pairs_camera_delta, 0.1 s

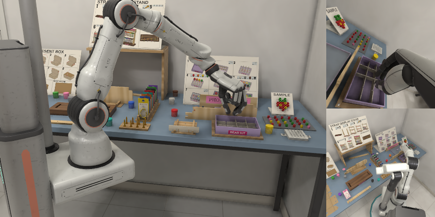R 309 7 1307, 7 94 33, 93 6 -36, 9, tips 21 51 177, 34 82 178, 9 82 178, -14 57 87, -31 57 79. Base. Camera 543, 1 -94 -34

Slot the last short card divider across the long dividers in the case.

position x=-26 y=-4 z=-5 rotation rx=-0.3 ry=+8.1 rz=+4.1 thumb thumb_x=+1 thumb_y=+0 thumb_z=+0 index index_x=+0 index_y=+0 index_z=+0 middle middle_x=+0 middle_y=+0 middle_z=+0 ring ring_x=+0 ring_y=+1 ring_z=+5 little little_x=+0 little_y=+0 little_z=+4 | base forward=+0 left=+0 turn_left=+0.0
